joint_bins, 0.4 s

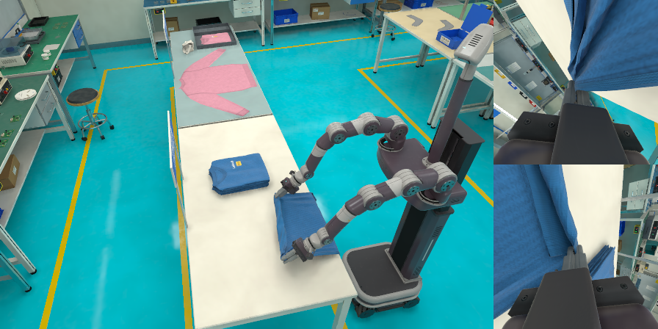R joints 2 73 16 70 -2 -25 -89, 669 -210 98, 73 -1 -69, 69 -1 73, 4. L joints 2 87 7 52 -2 -23 -128, 745 206 110, 84 1 -54, -43 63 -65, 7. Torso joints 849. Base. Camera 1042 1103 1536, -12 -74 -66, -98 19 -4

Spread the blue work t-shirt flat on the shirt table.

128 127 129 129 128 127 128 0 128 126 129 130 128 126 128 16 128 212 128 128
